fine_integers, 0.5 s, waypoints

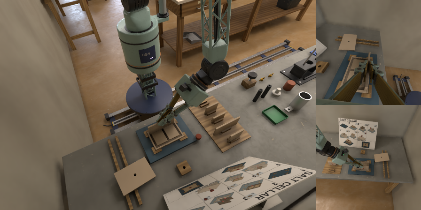R 719 -174 886, 0 -74 -67, -100 0 0, 7. Camera 1120 -336 1575, -57 21 -79, 43 90 -7
71948,-17439,88622,17219,-17280,7679,689

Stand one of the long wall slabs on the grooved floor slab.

71941,-17447,88518,17227,-17282,7682,2417
